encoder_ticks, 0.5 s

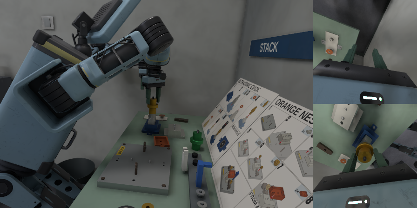R joints 154 6 -112 95 -56 72 142, 446 25 152, 0 1 -100, -91 -41 0, 50. L joints -11 121 45 104 112 -85 19, 477 376 158, -1 0 -100, 27 96 0, 48. Torso joints 370. Base. Camera 156 -916 393, 30 92 -25, 95 -30 5
3802,2119,775,3128,1416,2872,3667,50,1921,3421,2562,3235,3327,1082,2260,48,370,0,0,2048

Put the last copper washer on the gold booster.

3812,2120,782,3122,1426,2883,3669,50,1922,3420,2562,3235,3327,1082,2260,48,370,0,0,2048
